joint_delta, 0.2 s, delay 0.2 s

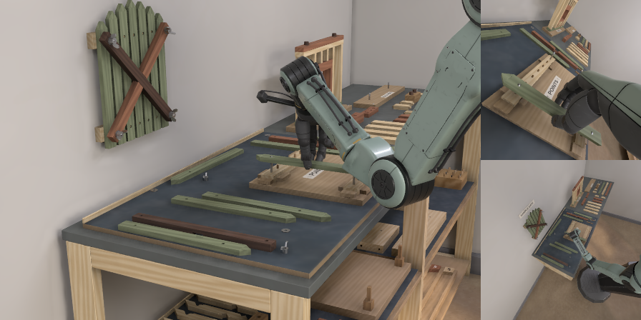R joints 56 23 101 -34 -103 49, 313 -532 94, 0 0 -100, -50 -87 0, 24, tips 20 34 149, 30 76 150, 8 77 149, -14 52 68. Torso joints 646. Base. Camera 519 1037 580, -2 -96 -29, -100 3 -2

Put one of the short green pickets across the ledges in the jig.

R502498495502506502485t502521494i500491497m500491496r500500500 B500500500
